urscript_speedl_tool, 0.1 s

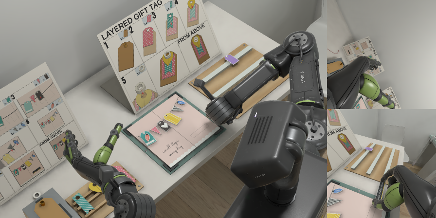R 104 1337 1140, -32 88 34, 74 0 68, 35, tips 16 13 124, 15 80 125, 6 45 65, -10 41 58, -22 41 52. L -201 933 741, 4 -5 100, 96 -27 -5, 96, tips 15 12 123, 21 -106 124, 4 -106 125, -13 -107 122, -28 -104 102. Base. Camera 1389, -4 76 65, 100 5 0

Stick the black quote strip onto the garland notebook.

speedl(in_tool([-0.010, -0.177, 0.031, 0.01, -0.04, 0.02]), a=5) # right
rq_move(203) # right
set_thumb([0.000, 0.000, 0.000]) # right
set_index([0.000, 0.000, 0.000]) # right
set_middle([0.000, 0.000, 0.000]) # right
set_ring([0.000, 0.000, 0.000]) # right
set_little([0.000, 0.000, 0.000]) # right
speedl(in_tool([0.000, -0.006, 0.000, 0.00, 0.00, 0.00]), a=5) # left
rq_move(0) # left
set_thumb([0.000, 0.000, 0.000]) # left
set_index([0.000, 0.000, 0.000]) # left
set_middle([0.000, 0.000, 0.000]) # left
set_ring([0.000, 0.000, 0.000]) # left
set_little([0.000, 0.000, 0.000]) # left
set_base([0.000, 0.000, 0.00])
